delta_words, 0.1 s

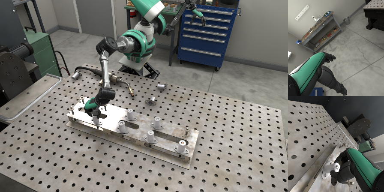R -271 801 783, 4 99 15, -96 -1 28, 15, tips 15 26 124, 15 67 125, 7 45 63, -10 43 56, -22 42 51. L 476 685 1807, 0 100 0, -92 0 40, 96, tips 15 12 123, 21 -106 124, 4 -106 125, -13 -107 122, -28 -104 102. Base. Camera 916, 0 64 77, 100 0 0

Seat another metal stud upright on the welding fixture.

R away 1 close 14t500504499i501496499m500500501r500500500l501499501 L right 0
